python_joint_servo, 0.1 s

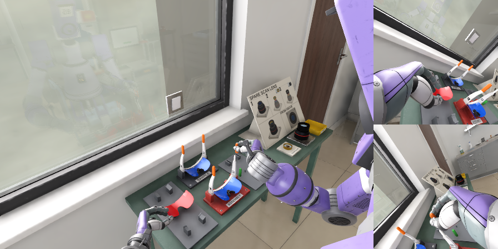R joints 24 15 -23 125 -49 -100 126, 473 -271 212, 87 -19 -46, -20 -98 2, 3, tips 15 37 124, 23 55 125, 7 56 125, -10 43 56. L joints 42 28 -23 76 97 -53 5, 536 83 116, -17 -89 -42, -98 19 0, 16, tips 15 -31 124, 23 -62 125, 6 -62 125, -10 -40 66. Torso joints 509. Base. Camera 137 398 759, 57 -64 -51, -77 -64 -6
right.servo_j([0.427, 0.265, -0.400, 2.190, -0.860, -1.743, 2.197])
right.gripper.move(0.003)
right.move_thumb(0.015, 0.037, 0.124)
right.move_index(0.023, 0.055, 0.125)
right.move_middle(0.007, 0.056, 0.125)
right.move_ring(-0.010, 0.043, 0.056)
left.servo_j([0.733, 0.493, -0.410, 1.321, 1.689, -0.922, 0.083])
left.gripper.move(0.016)
left.move_thumb(0.015, -0.031, 0.124)
left.move_index(0.023, -0.062, 0.125)
left.move_middle(0.006, -0.062, 0.125)
left.move_ring(-0.010, -0.040, 0.066)
torso.move(0.509)
base.move(0.000, 0.000, 0.000)

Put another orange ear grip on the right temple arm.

right.servo_j([0.426, 0.221, -0.405, 2.174, -0.897, -1.726, 2.187])
right.gripper.move(0.000)
right.move_thumb(0.017, 0.056, 0.116)
right.move_index(0.021, 0.045, 0.121)
right.move_middle(0.006, 0.047, 0.120)
left.servo_j([0.734, 0.494, -0.412, 1.324, 1.686, -0.920, 0.087])
